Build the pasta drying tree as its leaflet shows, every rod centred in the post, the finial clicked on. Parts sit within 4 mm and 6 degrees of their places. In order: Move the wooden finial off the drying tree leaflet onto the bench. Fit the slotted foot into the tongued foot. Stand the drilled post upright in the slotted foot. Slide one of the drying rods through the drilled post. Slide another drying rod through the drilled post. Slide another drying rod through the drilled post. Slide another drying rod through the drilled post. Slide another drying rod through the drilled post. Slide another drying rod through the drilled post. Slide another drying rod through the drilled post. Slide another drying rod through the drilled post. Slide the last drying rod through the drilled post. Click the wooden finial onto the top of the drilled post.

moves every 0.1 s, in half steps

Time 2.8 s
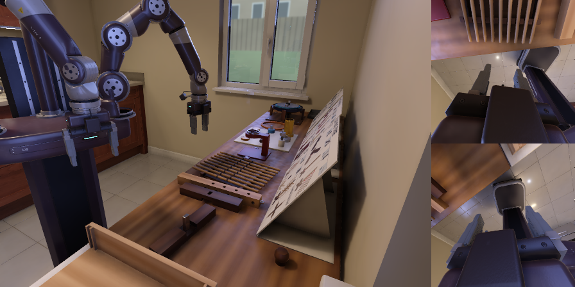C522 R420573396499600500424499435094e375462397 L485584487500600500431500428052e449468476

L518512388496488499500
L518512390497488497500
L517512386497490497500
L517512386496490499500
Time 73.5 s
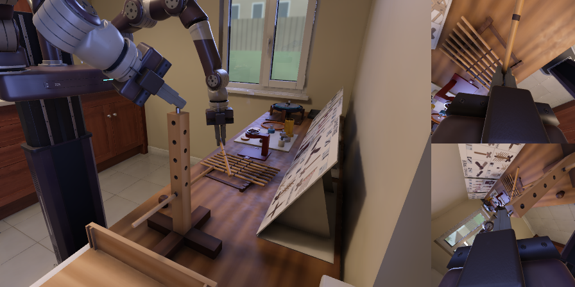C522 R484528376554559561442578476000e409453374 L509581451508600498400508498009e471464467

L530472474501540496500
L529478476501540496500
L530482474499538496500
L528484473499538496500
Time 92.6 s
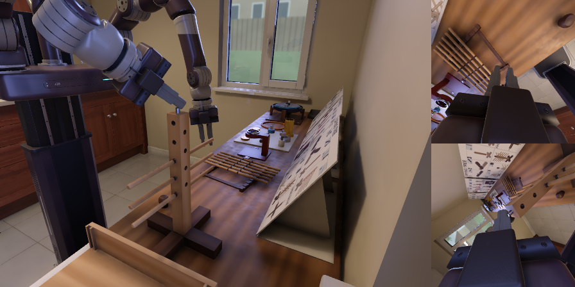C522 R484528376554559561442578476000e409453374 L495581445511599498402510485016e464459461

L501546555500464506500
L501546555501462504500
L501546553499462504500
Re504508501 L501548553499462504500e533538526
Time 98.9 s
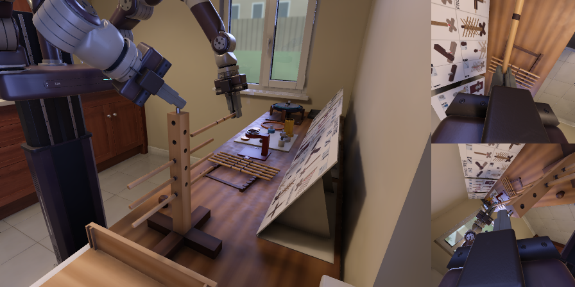C522 R484528376554559561442578476000e409453374 L520553441521597487414525545009e464447469

L503494492
hold
L497498501500500500500
hold
L498500499
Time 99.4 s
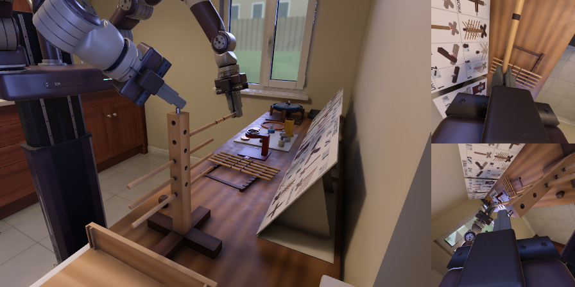C522 R484528376554559561442578476000e409453374 L520553440522597487415525547009e464447469

L496500492
L491500484
L489498484
L488498485
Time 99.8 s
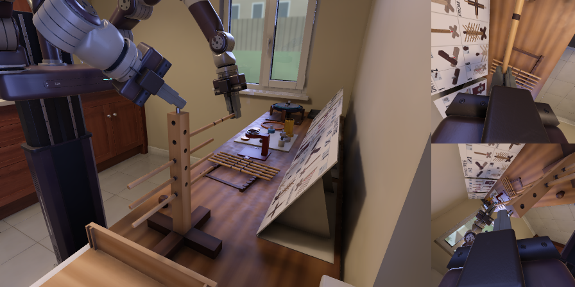C522 R484528376554559561442578476000e409453374 L519553437522597487415525547009e463447468

L492498491
hold
L500500500
hold
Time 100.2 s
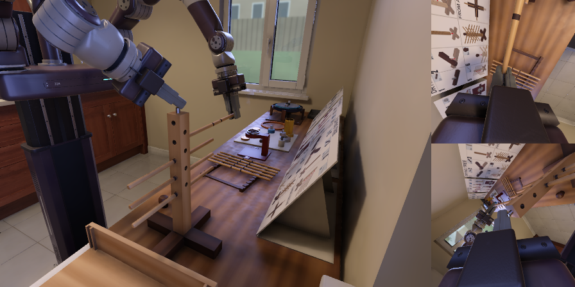C522 R484528376554559561442578476000e409453374 L518553436522597487415525547009e462447467

hold
L497498495
L493498489
L491498489
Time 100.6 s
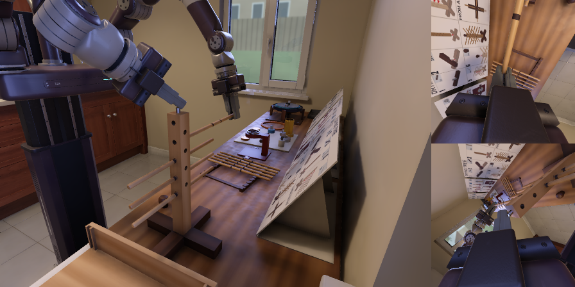C522 R484528376554559561442578476000e409453374 L518553435522597487415525547009e462447466

L491498489
hold
hold
hold
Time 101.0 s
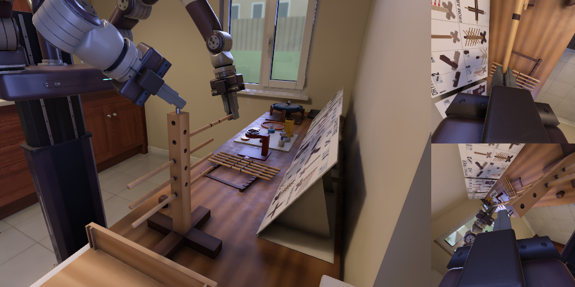C522 R484528376554559561442578476000e409453374 L517553434522597487415525547009e462447465

L489498484
L480498466
L474498453
L471498448
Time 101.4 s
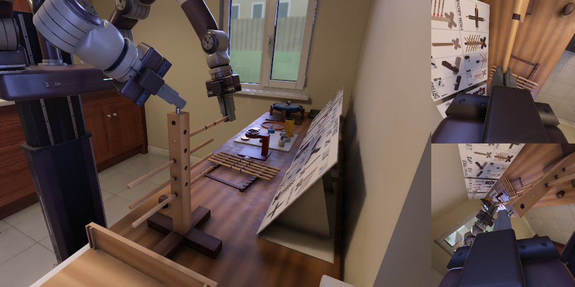C522 R484528376554559561442578476000e409453374 L513553426522597487415525547009e460447462

L471500448
L470500450
L470498450
L472498451
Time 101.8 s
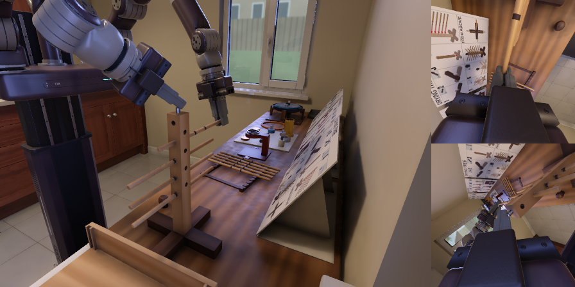C522 R484528376554559561442578476000e409453374 L507553416522597487415525547009e456448456

L472498451
L472498451
L470498450
L472500451
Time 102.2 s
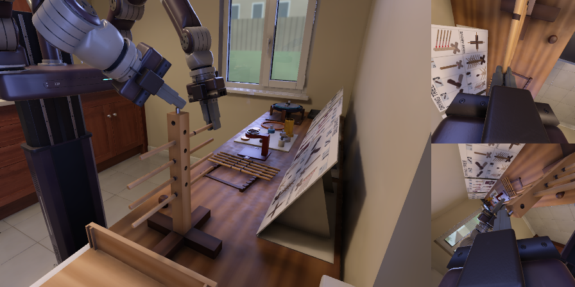C522 R484528376554559561442578476000e409453374 L501553405522597487415525547009e452450450

L475500456
L480498466
L489498482
L497500495498500499500
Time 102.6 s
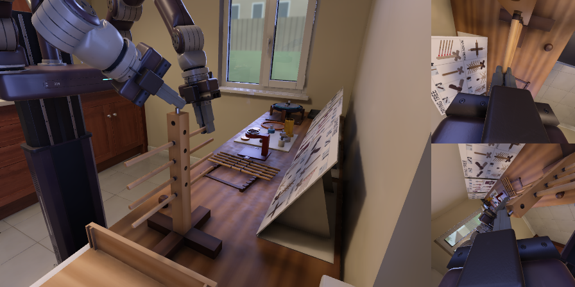C522 R484528376554559561442578476000e409453374 L498553399522597487415525547009e450452446

hold
hold
L499498502
hold
L499498502500500500510
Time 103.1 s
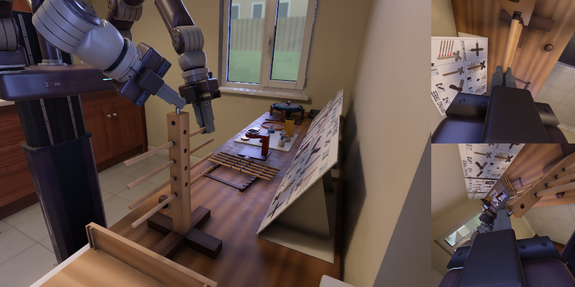C522 R484528376554559561442578476000e409453374 L498553399522597487415526547009e450452446

L499498502500500500507
hold
hold
L496488505
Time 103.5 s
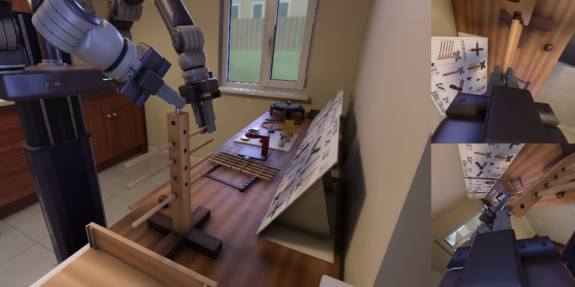C522 R484528376554559561442578476000e409453374 L498553399522597487415526547016e450452446

L491468508
L489460528
L485468563
L486488592501496503500
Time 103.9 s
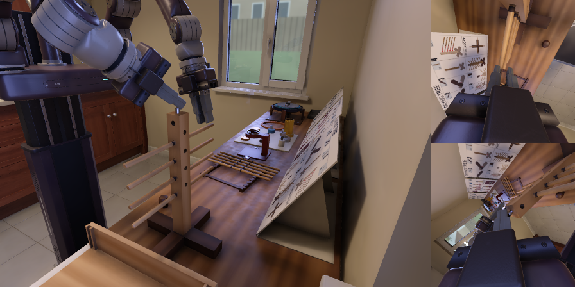C522 R484528376554558561442578476000e409453374 L495546407522597486415526547016e447441453

L488508606501490503500
L494530599501480504500
L500548582500470506500
L504556569499464508500
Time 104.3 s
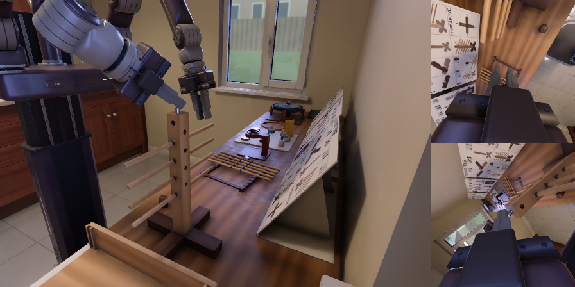C522 R484528376554559561442578476000e409453374 L494553426521597490408523532016e451442459

L506558563499462508500
L505558561499462508500
L505558561500462506500
L505556561498462506500
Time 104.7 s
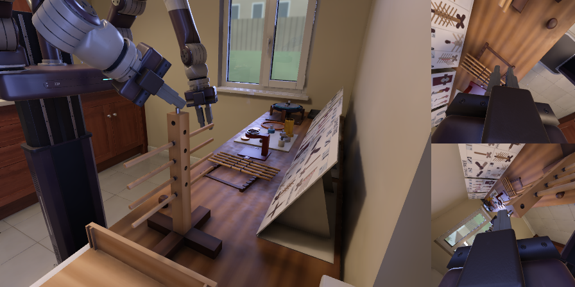C522 R484528376554559561442578476000e409453374 L496564437518598494402518508016e457447461

L505556561498464506500
L505558561500462506500
L506556559500462506500
L504556558499462508500
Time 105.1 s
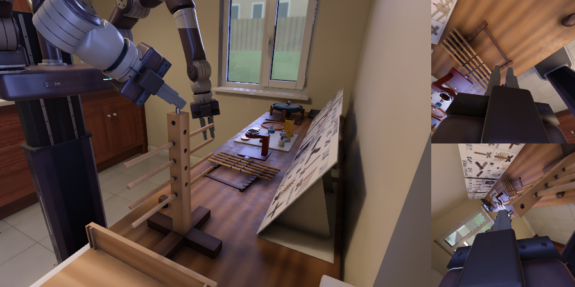C522 R484528376554559561442578476000e409453374 L497576449514599497403513481016e464455465

L504556558497464508500
L503556560498464506500
L506556559498462506500
L506556559500462506500
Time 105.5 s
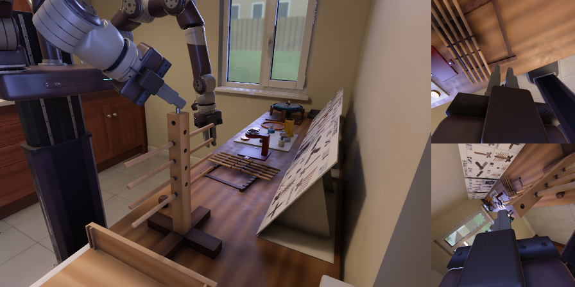C522 R484528376554559561442578476000e409453374 L498589462509600499411508455016e471465471

L506556557500464506500
L506556559500462506500
L506554559498462506500
L505552554498466506500
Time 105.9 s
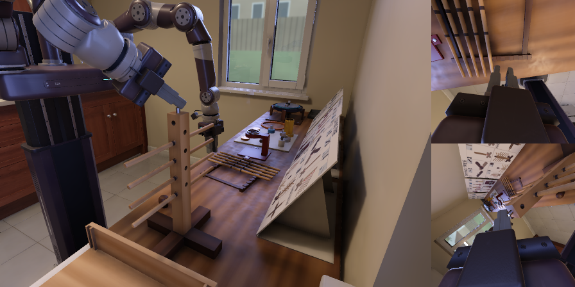C522 R484528376554559561442578476000e409453374 L499601474504600500426503433016e477476479

L502548549498470506500
L501538540501474504500
L501526530501480503500
L501516517500488500500
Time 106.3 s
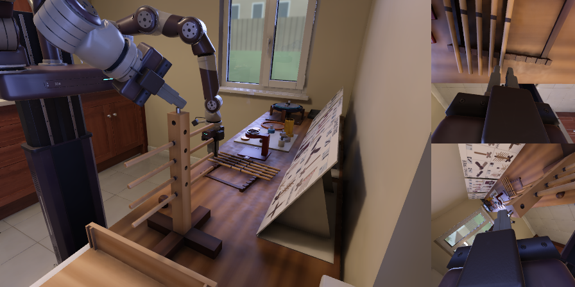C522 R484528376554559561442578476000e409453374 L500609482500600500440500420016e479485486

hold
hold
L498498499500500500500
hold
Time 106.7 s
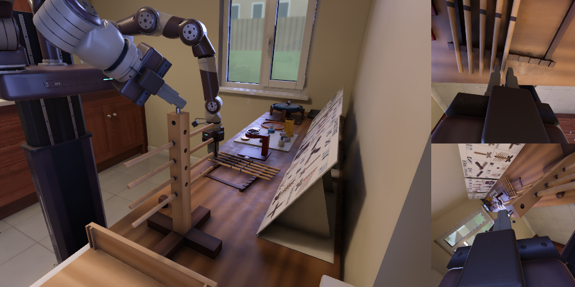C522 R484528376554559561442578476000e409453374 L500610483500600500442500419016e480486487

hold
L499514502
L499530502
L500534500501500503500
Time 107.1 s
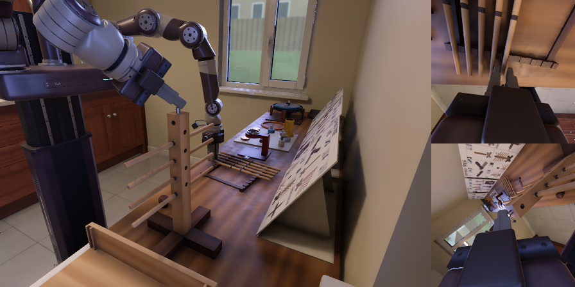C522 R484528376554559561442578476000e409453374 L500614483500600500442500419016e480489487

L500528500
L498516499
hold
hold
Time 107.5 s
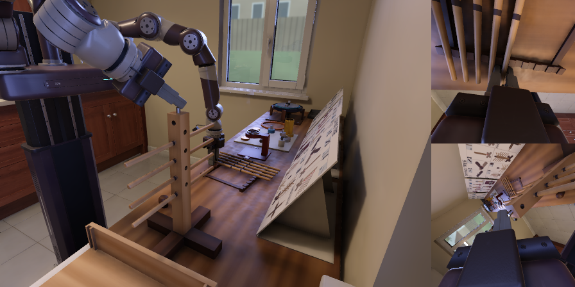C522 R484528376554559561442578476000e409453374 L500618483499600500442499418016e480494487

hold
L500498500500500500484
hold
hold
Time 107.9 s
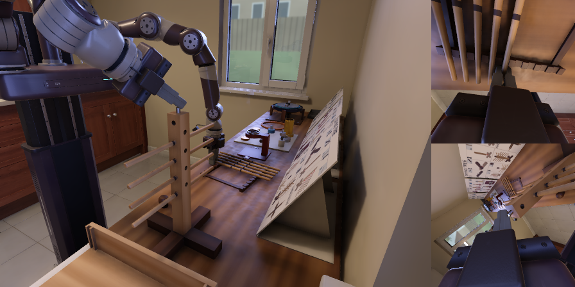C522 R484528376554559561442578476000e409453374 L500618483498600500442499418009e480494487

hold
L498486499e509486497
Re504508499 L498464499e507464498
L500442494501506498500
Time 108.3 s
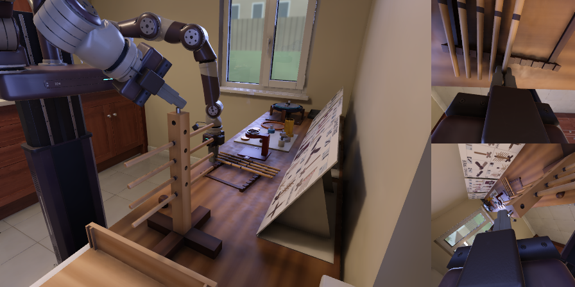C522 R484528376554559561442578476000e409453374 L500613483499600500442500419009e481490486

L508424484501516496500
L513414473502526494500
L516416465503534492500
L516418463501536492500
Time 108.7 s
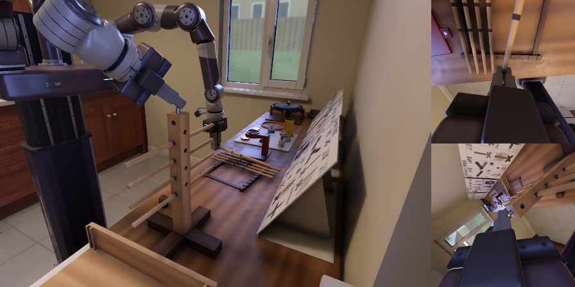C522 R484528376554559561442578476000e409453374 L503596478505600501427504432009e478474483

L516420463501536492500
L517418461503538492500
L517418461503538492500
L517418461503536492500
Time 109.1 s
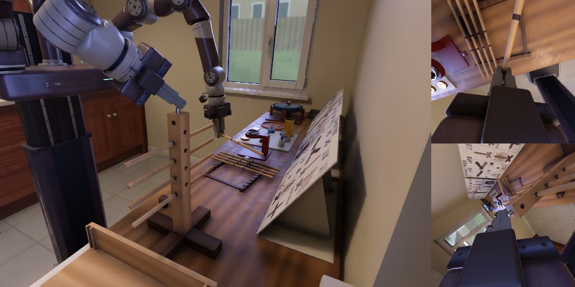C522 R484528376554559561442578476000e409453374 L507579470511599500412510454009e473460478

L517420461501536492500
L517420461503536492500
L517420461503536492500
L516422463501536492500
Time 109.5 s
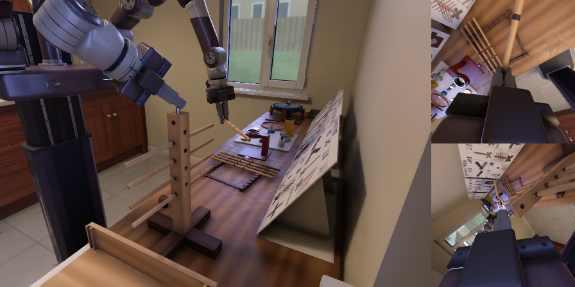C522 R484528376554559561442578476000e409453374 L511563462517599498404516479009e466448476

L516428463501536492500
L517436461501536492500
L517448461503536492500
L519456462501536490500
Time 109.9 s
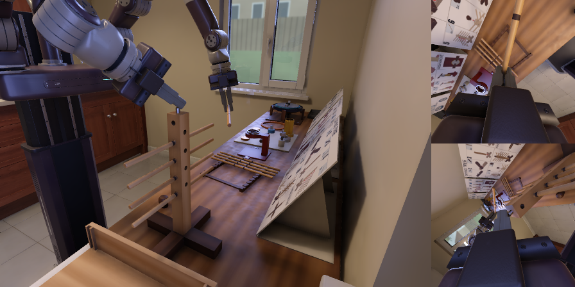C522 R484528376554559561442578476000e409453374 L514550454522597494403522505009e461441475

L519464462501536490500
L517472461501536490500
L517478461501536492500
L516480463501534492500
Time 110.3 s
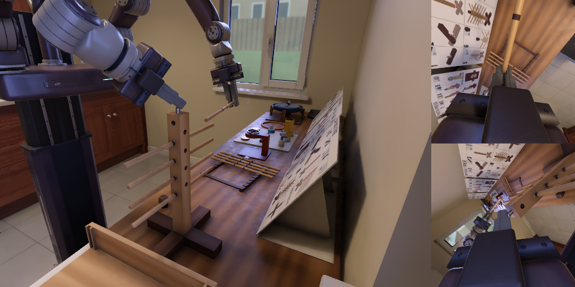C522 R484528376554559561442578476000e409453374 L518545446526596489409528531009e459439473

L513482468501530492500
L511486474500524494500
L506490481499518496500
L504492489501512498500
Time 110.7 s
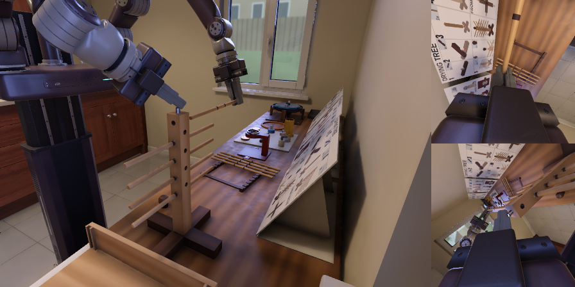C522 R484528376554559561442578476000e409453374 L520542441527595485416531545009e459440472

hold
hold
hold
hold
L493498489
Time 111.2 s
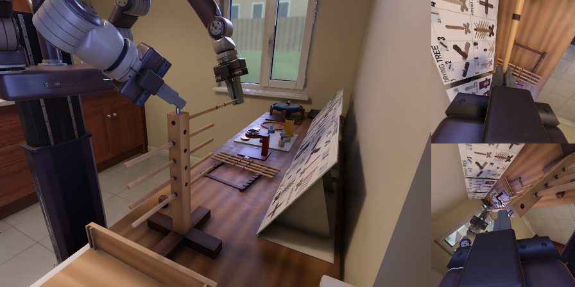C522 R484528376554559561442578476000e408453374 L521542440527595485417531546009e459440472

L489498477
L487498475
L489498477
L489498482
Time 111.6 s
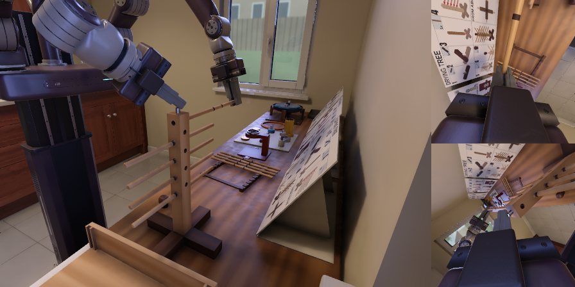C522 R484528376554559561442578476000e408453374 L518542435527595485417531546009e457440469

L490498486
L492498491
L497500497
hold
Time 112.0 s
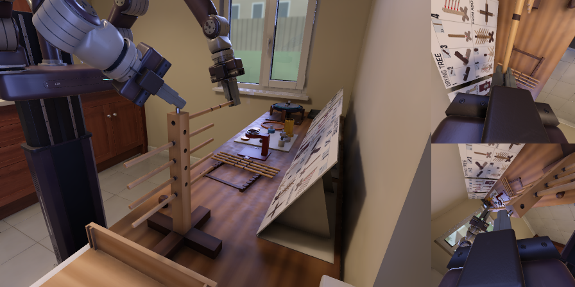C522 R484528376554559561442578476000e408453374 L517542433527595485417531546009e457440468

hold
L489498484
L478498465
L474498453
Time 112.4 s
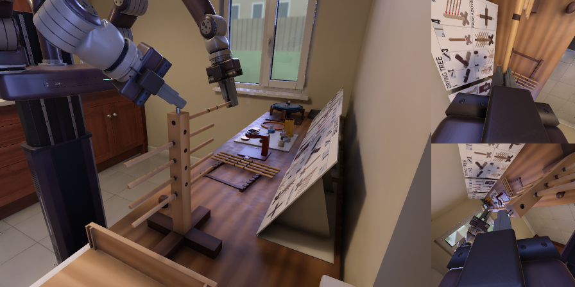C522 R484528376554559561442578476000e408453374 L515542429527595485417531546009e456440466

L472498451
L470498450
L470500450
L470500450
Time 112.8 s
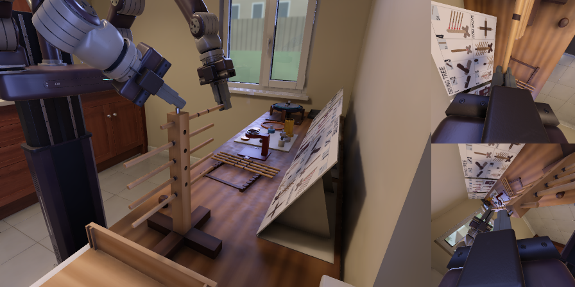C522 R484528376554559561442578476000e408453374 L509542418527595485417531546009e452441460

L470498450
L472498451
L472498451
L470500450
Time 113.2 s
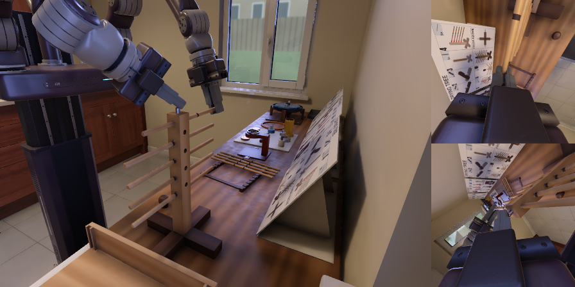C522 R484528376554559561442578476000e408453374 L503542408527595485417531546009e449442454

L472498451
L476498458
L480498466
L487500481
